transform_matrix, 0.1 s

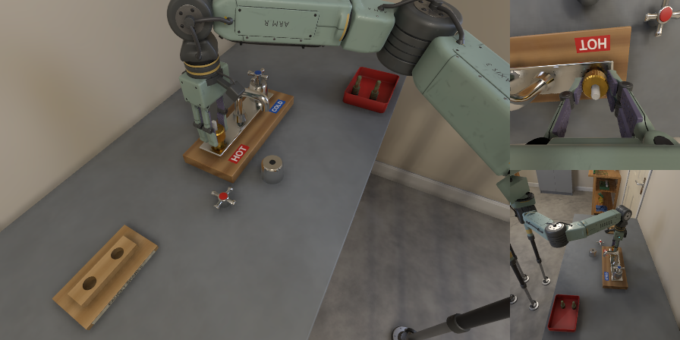R 800 -18 839, 0 0 -100, -5 100 0, 39. Base. Camera 445 286 1243, 40 -50 -77, -80 -60 -3
matrix: -0.999 -0.046 0.000 0.800 -0.046 0.999 -0.003 -0.018 0.001 -0.003 -1.000 0.839; gripper: 0.039
base: 0.000 0.000 0.000

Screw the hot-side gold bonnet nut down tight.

matrix: -0.910 0.415 -0.002 0.800 0.415 0.910 -0.003 -0.018 0.001 -0.003 -1.000 0.839; gripper: 0.030
